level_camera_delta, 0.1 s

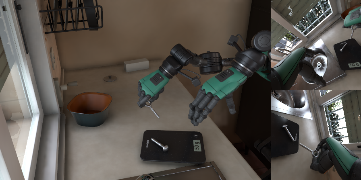R 16 522 866, -30 89 34, -73 1 -68, 14, tips 17 26 107, 17 66 108, 6 45 63, -10 42 56, -22 42 51. L 190 415 625, 0 100 0, 98 0 21, 96, tips 15 12 123, 21 -106 124, 4 -106 125, -13 -107 122, -28 -104 102. Camera 1557, -2 47 88, 100 5 0

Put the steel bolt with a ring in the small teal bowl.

R451477530516485519486t500505498i502492497m500500499r500500500l500500500
